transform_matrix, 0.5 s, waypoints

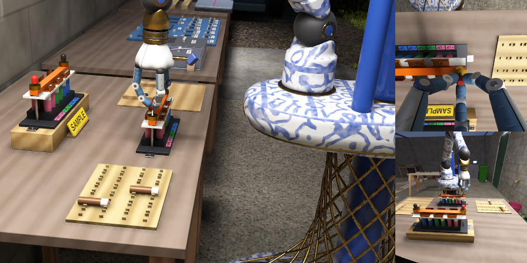R 454 223 133, 1 0 -100, 51 86 0, 8, tips 0 -14 146, 10 5 146, -10 6 146. Base. Camera 265 1389 557, 6 -92 -39, -99 -9 5
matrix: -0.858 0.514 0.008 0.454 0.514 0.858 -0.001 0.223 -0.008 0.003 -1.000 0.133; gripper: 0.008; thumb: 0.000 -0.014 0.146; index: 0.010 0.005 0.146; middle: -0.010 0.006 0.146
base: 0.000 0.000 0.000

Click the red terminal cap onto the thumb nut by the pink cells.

matrix: -0.857 0.516 0.010 0.457 0.516 0.857 -0.002 0.223 -0.010 0.003 -1.000 0.124; gripper: 0.000; thumb: 0.000 -0.002 0.139; index: -0.004 -0.004 0.136; middle: 0.005 -0.002 0.137
